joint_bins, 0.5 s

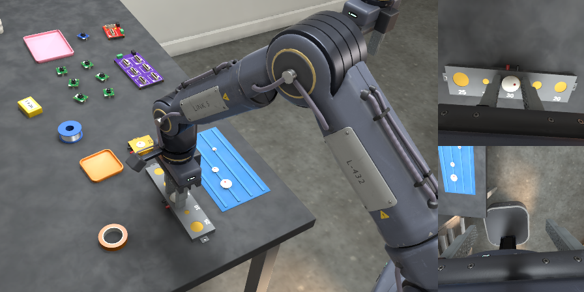R joints -31 24 -4 88 -16 78 32, 438 -80 1073, 0 0 -100, 0 -100 0, 110. L joints -10 55 -25 81 0 45 74, 557 247 804, 0 1 -100, 98 -18 0, 33. Torso joints 496. Camera 84 637 1544, 49 -52 -70, -67 -74 8

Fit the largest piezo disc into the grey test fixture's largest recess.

128 128 128 128 128 128 128 255 128 128 128 127 128 129 128 76 128
